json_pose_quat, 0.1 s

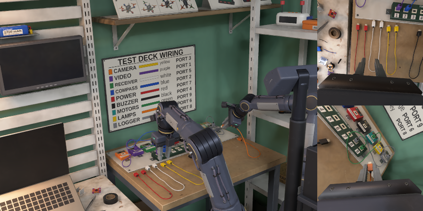R 572 -221 111, 70 2 -71, 60 -54 59, 15. L 428 245 130, 21 0 -98, 0 -100 0, 27. Base. Camera -767 988 821, 81 -49 -32, -53 -84 -5
{"right": {"position": [0.572, -0.221, 0.111], "rotation": [0.175, 0.809, 0.447, 0.339], "gripper": 0.015}, "left": {"position": [0.428, 0.245, 0.130], "rotation": [0.001, -0.994, 0.000, -0.105], "gripper": 0.027}, "base": [0.000, 0.000, 0.000]}

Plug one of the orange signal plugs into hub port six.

{"right": {"position": [0.583, -0.179, 0.115], "rotation": [0.249, 0.690, 0.615, 0.289], "gripper": 0.000}}
